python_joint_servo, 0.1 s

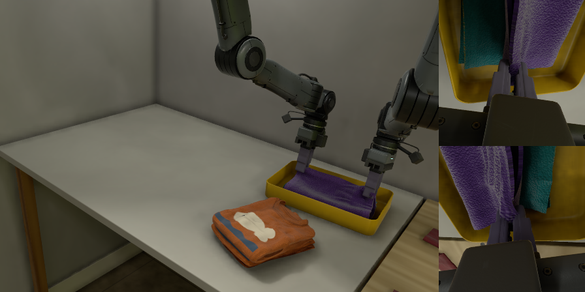R joints 2 -6 -13 67 0 -85 -70, 349 -112 67, -26 3 -96, 96 -11 -26, 9. L joints 8 -7 -17 60 5 -84 -83, 372 98 66, -26 3 -97, -96 10 26, 10. Torso joints 708. Base. Camera -714 -281 612, 78 49 -40, 55 -83 6
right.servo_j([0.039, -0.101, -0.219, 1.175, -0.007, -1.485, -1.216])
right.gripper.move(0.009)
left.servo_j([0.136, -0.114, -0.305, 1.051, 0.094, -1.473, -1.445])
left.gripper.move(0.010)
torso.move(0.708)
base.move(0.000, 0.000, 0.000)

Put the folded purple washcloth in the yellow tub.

right.servo_j([0.108, -0.115, -0.199, 1.049, -0.013, -1.461, -1.220])
right.gripper.move(0.005)
left.servo_j([0.219, -0.136, -0.280, 0.898, 0.082, -1.440, -1.444])
left.gripper.move(0.005)
